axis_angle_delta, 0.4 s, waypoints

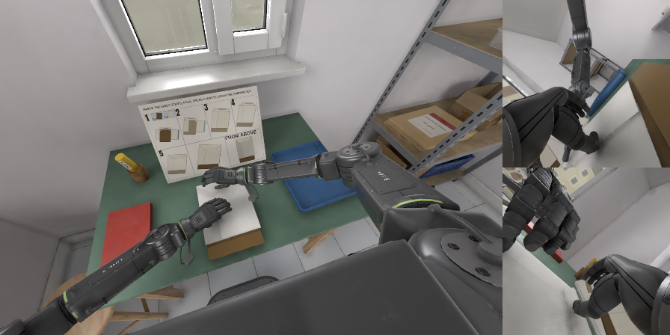R 502 22 47, 27 62 -73, 13 73 67, 37, tips 12 16 103, 18 65 105, 3 66 105, -10 66 102, -23 68 92. L 385 -2 42, 37 -59 -72, -14 73 -67, 36, tips 12 -17 100, 18 -65 105, 3 -66 105, -11 -66 102, -23 -68 92. Base. Camera 121 -21 633, 57 -17 -80, -28 -96 0

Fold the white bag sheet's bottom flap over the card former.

right position: 0.1 -2.8 -0.7; rotation: 0.88 0.31 -0.36 0.5; gripper: 5.0; thumb: 0.4 -1.3 0.2; index: 0.0 0.0 0.0; middle: 0.0 0.0 0.0; ring: 0.0 -0.1 0.0; little: -0.1 0.1 0.0
left position: 0.1 0.0 -0.5; rotation: -0.55 0.03 -0.84 0.3; gripper: 5.1; thumb: 0.3 1.6 0.1; index: 0.0 0.0 0.0; middle: 0.0 0.1 0.0; ring: 0.0 0.0 0.0; little: 0.0 0.0 0.0
base: 0.0 -0.1 0.0
